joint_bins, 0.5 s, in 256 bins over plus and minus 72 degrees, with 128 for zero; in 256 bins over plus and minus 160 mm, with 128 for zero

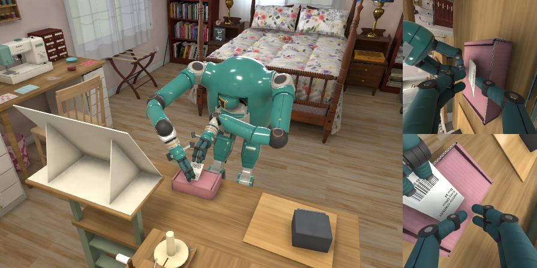R joints 92 39 -50 67 90 -72 -5, 644 -20 84, 10 53 -84, 67 59 45, 8, tips 0 -13 145, 12 11 146, -12 12 146. L joints 87 30 -71 115 7 -100 92, 547 -27 98, 87 -5 -49, -49 -2 -87, 15, tips 0 17 145, 12 -15 146, -12 -15 146. Torso joints 404. Base. Camera 1514 394 884, -79 -33 -52, -39 92 1

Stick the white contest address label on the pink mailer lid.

129 128 129 128 128 127 129 29 128 128 128 128 128 128 128 128 128 129 129 130 123 130 133 126 31 128 128 128 128 128 128 128 128 128 128 128 128 128
